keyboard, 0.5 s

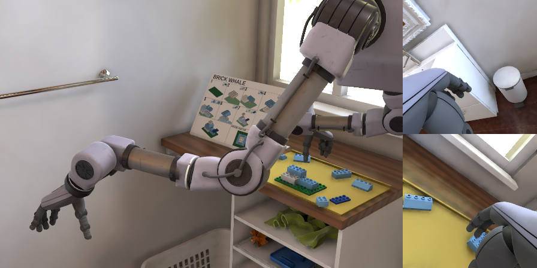R 416 663 1637, 0 100 0, 84 0 54, 74, tips 15 2 125, 25 91 125, 5 91 125, -11 40 65, -27 37 59. L -311 604 1018, 0 100 0, 89 0 -46, 96, tips 15 12 123, 26 -105 124, 5 -106 125, -16 -106 122, -40 -102 103. Base. Camera 758, 0 34 94, 100 -1 0

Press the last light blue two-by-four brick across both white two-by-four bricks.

R> d89 f29 w8 e14 z2
